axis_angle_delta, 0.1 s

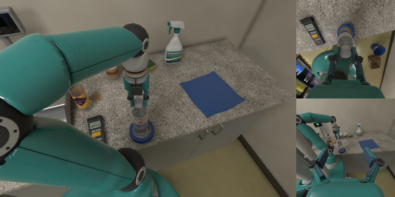R 311 -112 456, -6 99 -12, 99 5 -12, 96. L 154 387 234, 1 1 -100, 96 -29 0, 31. Camera 84 71 658, 20 59 -78, 95 -32 0

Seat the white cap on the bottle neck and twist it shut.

right position: 0.0 0.1 0.0
left position: 0.0 0.0 -0.2; rotation: 0.39 0.21 -0.90 0.4; gripper: 6.6
